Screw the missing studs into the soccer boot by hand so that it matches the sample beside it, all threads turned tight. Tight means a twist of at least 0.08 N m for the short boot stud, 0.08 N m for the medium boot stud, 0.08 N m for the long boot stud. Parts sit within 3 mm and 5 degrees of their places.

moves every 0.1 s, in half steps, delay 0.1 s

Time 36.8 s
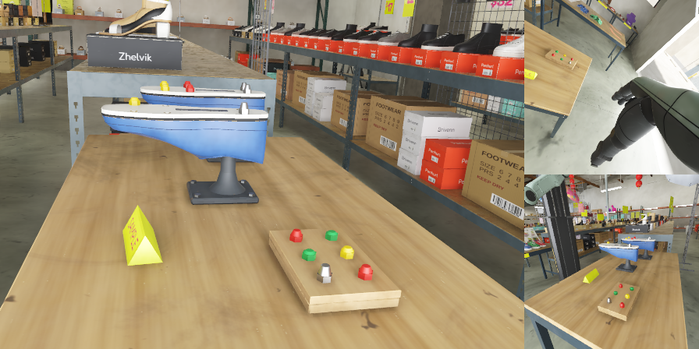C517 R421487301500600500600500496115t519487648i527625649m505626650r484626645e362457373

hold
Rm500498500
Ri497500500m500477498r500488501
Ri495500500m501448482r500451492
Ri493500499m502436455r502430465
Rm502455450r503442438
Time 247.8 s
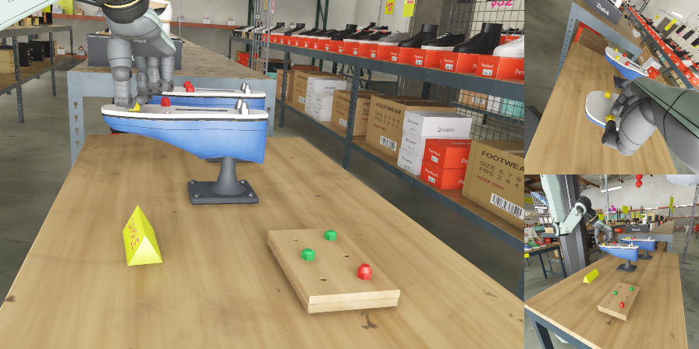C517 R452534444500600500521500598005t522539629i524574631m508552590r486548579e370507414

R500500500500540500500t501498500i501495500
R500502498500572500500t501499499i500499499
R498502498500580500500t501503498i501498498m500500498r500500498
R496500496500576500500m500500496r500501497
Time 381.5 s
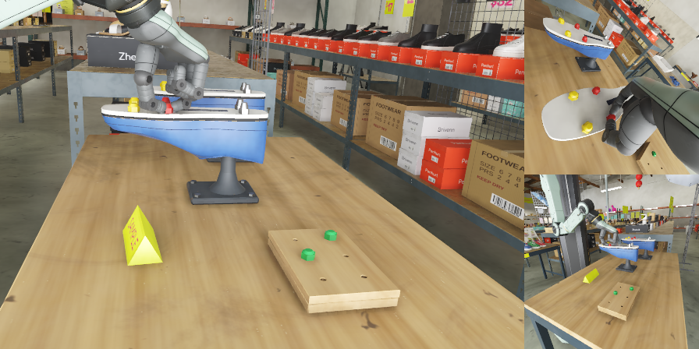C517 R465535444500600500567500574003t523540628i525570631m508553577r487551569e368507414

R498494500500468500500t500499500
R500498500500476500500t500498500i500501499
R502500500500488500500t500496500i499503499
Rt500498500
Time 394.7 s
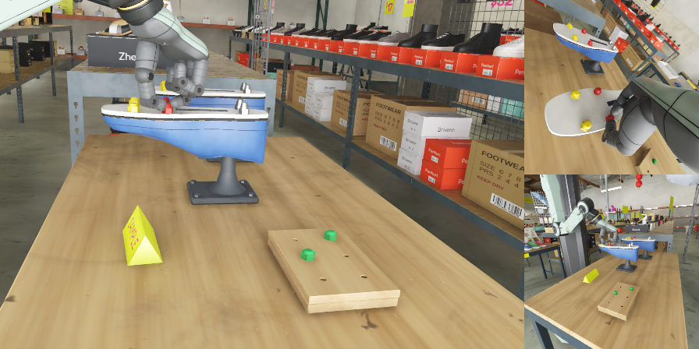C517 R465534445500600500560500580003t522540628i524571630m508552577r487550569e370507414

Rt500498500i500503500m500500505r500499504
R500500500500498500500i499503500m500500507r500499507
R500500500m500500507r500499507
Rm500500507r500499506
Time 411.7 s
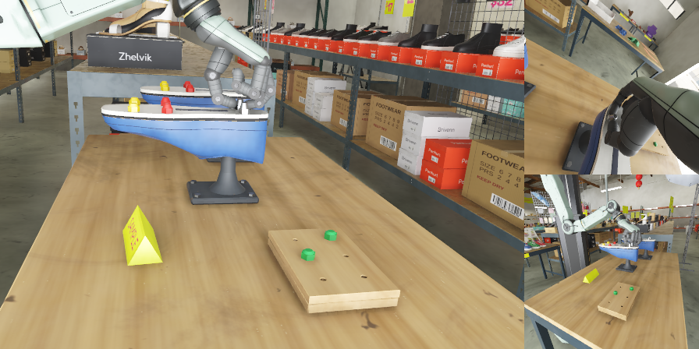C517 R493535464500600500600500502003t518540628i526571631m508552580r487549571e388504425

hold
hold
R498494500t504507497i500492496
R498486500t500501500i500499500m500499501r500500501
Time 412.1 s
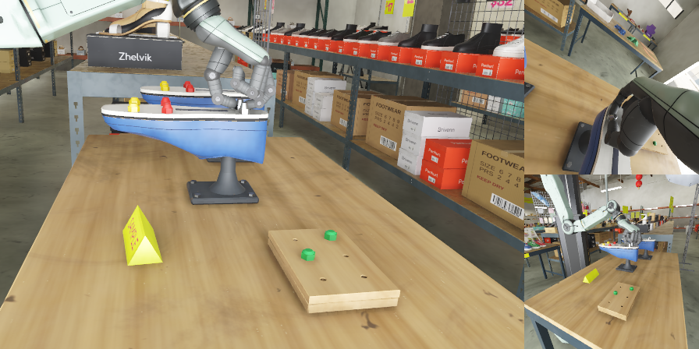C517 R493535464500600500600500501003t518540628i526571631m508553577r487550569e388504425

R498474500t499499500i500500499
R498462498t499499500i501501500
R494448498t500497500i500503500m500500502r500499502
R490436496t502494500i498507500m500500506r500498506
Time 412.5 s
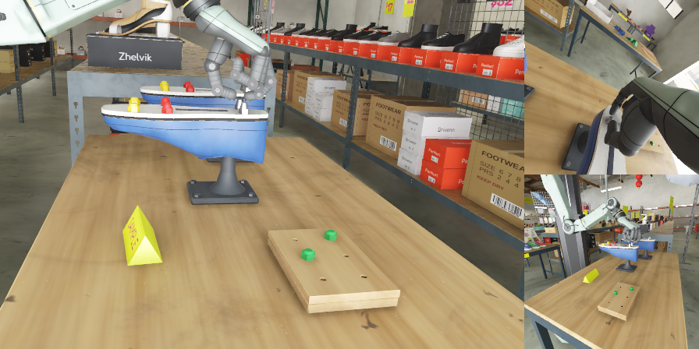C517 R492530464500600500600500501003t518539628i526571630m508552578r487550569e389504425

R482428492t503492501i497509500m500500507r500499507
R472426488t503490501i497511500m500500508r500499507
R464430485t502490501i498511500m500501506
R462436485t500489505i498511503
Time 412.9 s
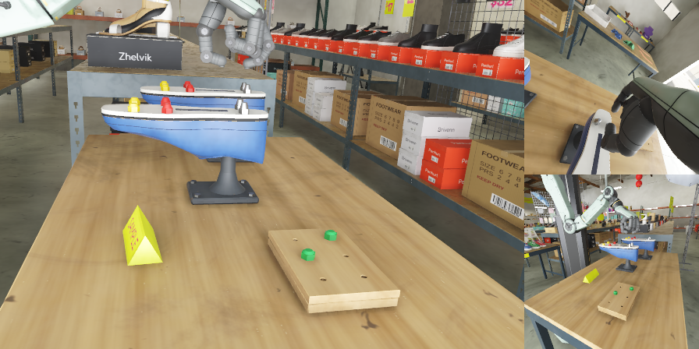C517 R488515463501600501600499501017t521531629i523581631m508552585r487548577e391503426

R468450487t498492506i498509505r500500501
R478466490t498496504m500500501
R488484494t500498501i499502502
hold
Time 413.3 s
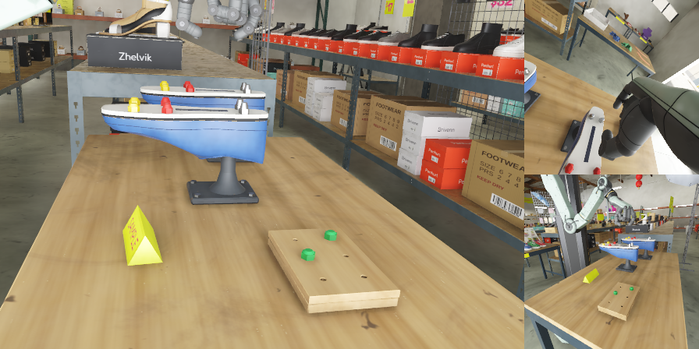C517 R481504460501600501600499501034t520520634i521593635m508553589r487548579e392503427

R500500500
hold
hold
hold
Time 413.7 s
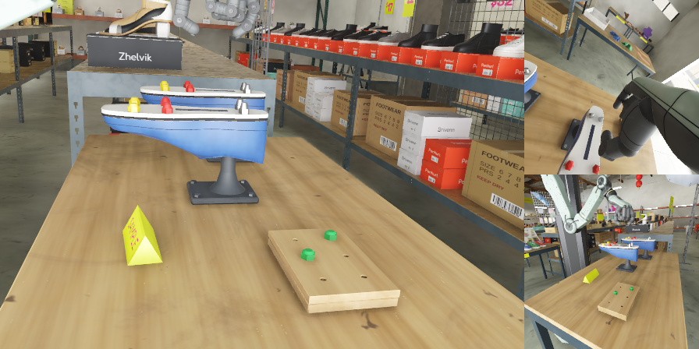C517 R481503460500600500600500501035t521519634i521593636m508553589r487548579e392503427

hold
hold
hold
hold
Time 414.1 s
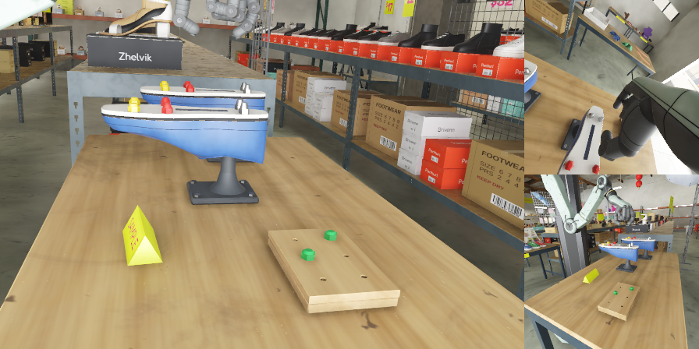C517 R481503460500600500600500501035t521519634i521593636m508553589r487548579e392503427

hold
hold
hold
hold
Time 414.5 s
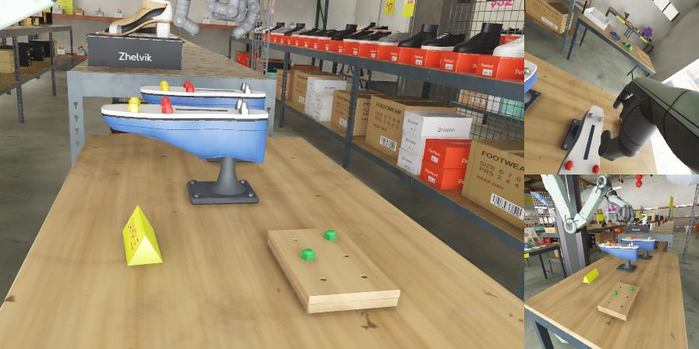C517 R481503460500600500600500501035t521519634i521593636m508553589r487548579e392503427

done
